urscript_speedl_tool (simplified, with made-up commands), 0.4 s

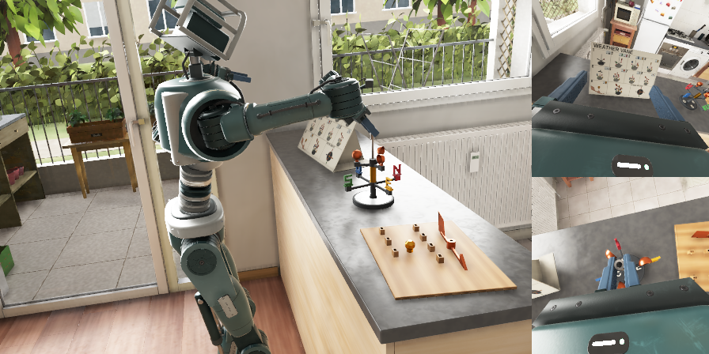R 305 373 1394, 61 78 11, 17 0 -98, 14. L -103 241 1930, 94 29 16, 16 1 -99, 110. Base. Camera 612, -3 33 94, 100 9 0

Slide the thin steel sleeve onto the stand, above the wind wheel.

right: speedl(in_tool([-0.005, 0.000, 0.007, 0.00, 0.00, 0.00]), a=5)
right: rq_move(254)
left: speedl(in_tool([0.000, 0.000, 0.000, 0.00, 0.00, 0.00]), a=5)
left: rq_move(0)
set_base([0.000, 0.000, 0.000])
